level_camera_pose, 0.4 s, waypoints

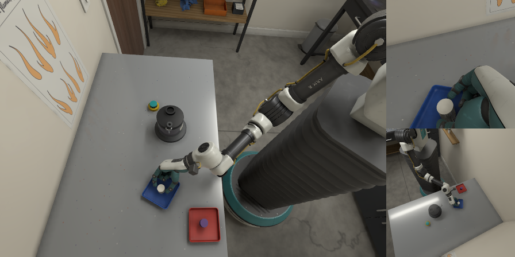R -55 730 143, -32 70 -64, -89 0 45, 22, tips 15 21 125, 15 73 126, 6 43 74, -10 41 66, -22 39 60. Base. Camera 1605, 8 88 48, 100 -9 0
R486682286468570436411500545022t500500500i500500500m500500500r500500500l500500500 B500500500

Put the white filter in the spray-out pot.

R486683285468570436411500545013t500506500i500493500
